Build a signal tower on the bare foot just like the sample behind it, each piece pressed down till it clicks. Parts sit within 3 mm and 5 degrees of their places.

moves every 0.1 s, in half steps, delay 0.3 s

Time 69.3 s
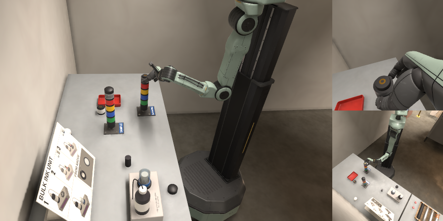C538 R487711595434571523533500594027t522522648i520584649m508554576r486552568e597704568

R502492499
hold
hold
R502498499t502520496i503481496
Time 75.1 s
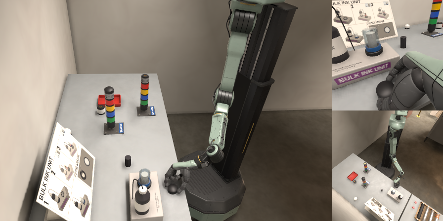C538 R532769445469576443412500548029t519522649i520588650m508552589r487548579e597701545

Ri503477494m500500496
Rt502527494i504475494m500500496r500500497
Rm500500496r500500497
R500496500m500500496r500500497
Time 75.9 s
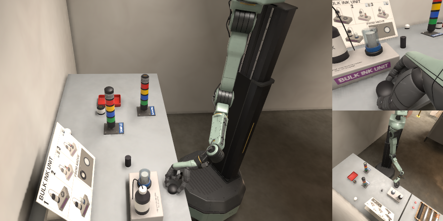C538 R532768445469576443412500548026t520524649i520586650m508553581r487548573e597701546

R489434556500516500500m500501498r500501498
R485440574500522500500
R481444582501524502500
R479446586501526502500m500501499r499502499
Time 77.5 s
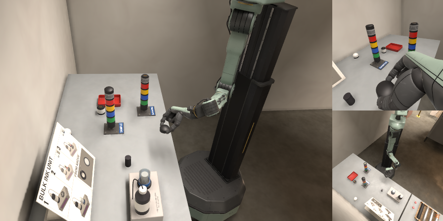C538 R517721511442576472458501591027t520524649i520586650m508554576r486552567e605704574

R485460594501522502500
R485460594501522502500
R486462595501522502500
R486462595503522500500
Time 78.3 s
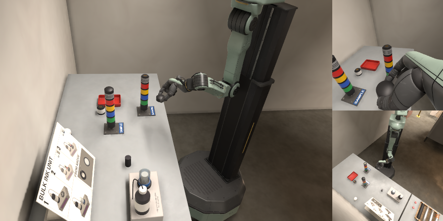C538 R511704550437577490486501599027t520524649i520586650m508554576r486552567e611704576

R483466598503520500500
R482470596501520502500
R481476589501518502500
R477482577503516500500
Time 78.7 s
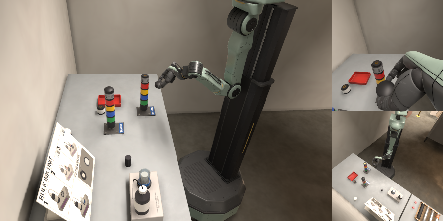C538 R508696572436577499500501600027t520524649i520586650m508554576r486552567e611704573

R477492557503512500500
R479502533503508500500
R486504515
hold
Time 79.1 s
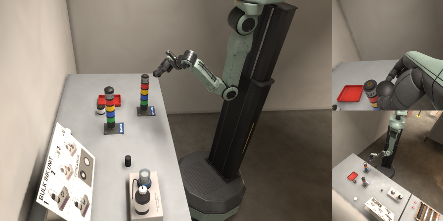C538 R503692590436577506511501599027t520524649i520586650m508554576r486552567e605704569

hold
hold
R482502503501500502500
R465506506
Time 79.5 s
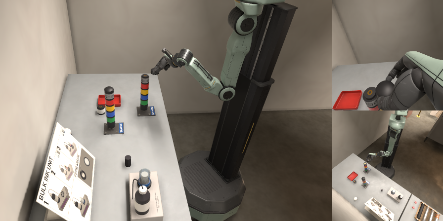C538 R501692593436577508513501599027t520524649i520586650m508554576r486552567e603704569

R455510506
R453512507
R459514505
R468514504501500502500
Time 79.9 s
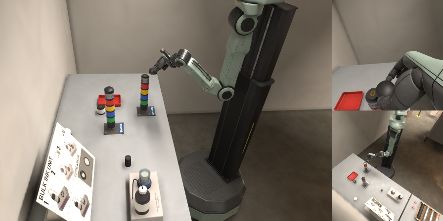C538 R495693594436576509513500599027t520524649i520586650m508554576r486552567e599704568

R480514503
R490514503
R496514501
R500514500
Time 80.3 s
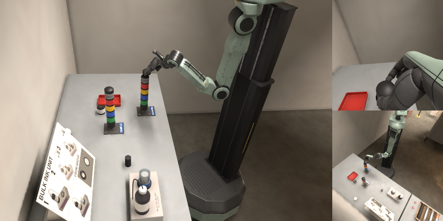C538 R488696595436576509514500599027t520524649i520586650m508554576r486552567e594704568

R502514499
R500516500
R500518500
R501520502
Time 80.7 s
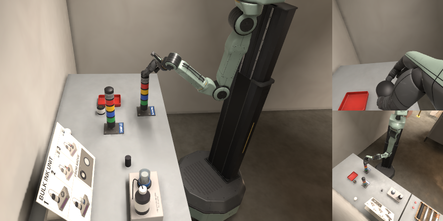C538 R487700595436576509514500599027t520524649i520586650m508554576r486552567e596704568

R500522500
R500526500
hold
hold
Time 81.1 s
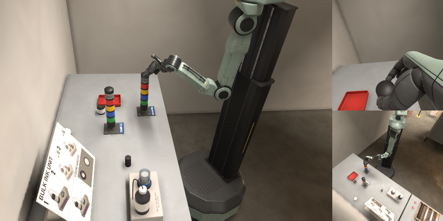C538 R487702596435575509513500599027t521524649i521586650m508554576r486552567e598704568

R497514500
R497504500
R497496500
R498492501
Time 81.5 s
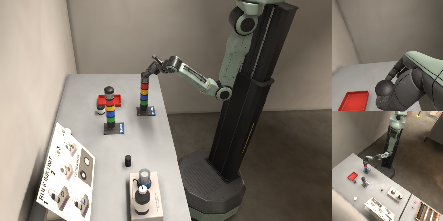C538 R487702595434575509513499599027t523524649i521586650m508554576r486552567e598704568

R500492500
hold
hold
R503498500t503520496i503481496
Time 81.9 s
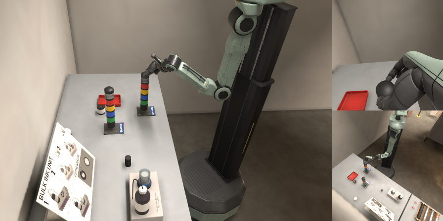C538 R487701596436576509513500599027t520524649i520586650m508554576r486552567e597704568

R503500500t501507499i501493499
Rt500499500i500501500
R503498500
R512488499i500501500
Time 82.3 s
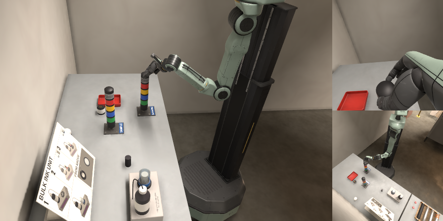C538 R487701595436576509514500599028t520523649i520586650m508554576r486552567e597704568

R524472495t500500499
R534458492t500498500i500503500
R538450487497498500500t500494500i500507500m500499505r500498504
R528452477497494500500t500492500i500510500m500498509r501497508
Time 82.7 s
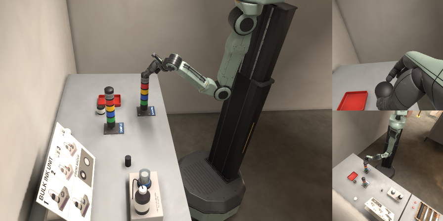C538 R489698595435576509514500599030t520522649i520588650m508554576r486552567e597704568

R511456464500492500500t500490500i500511500m500498509r501497508
R495460449502488499500t500491500i500509500m500499508r500498507
R481462434500482500500i500506500m500500505r500499505
R474460425500480500500
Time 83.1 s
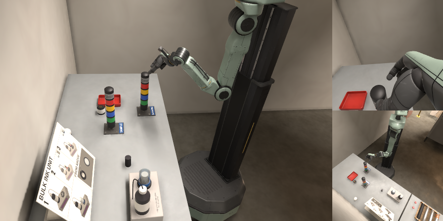C538 R495688590435576506510500599041t520514648i520598650m508552584r487549574e596704568

R474462422499480498500m500501502
R475466429499480498500
R479472441500482500500
R485478456498486501500
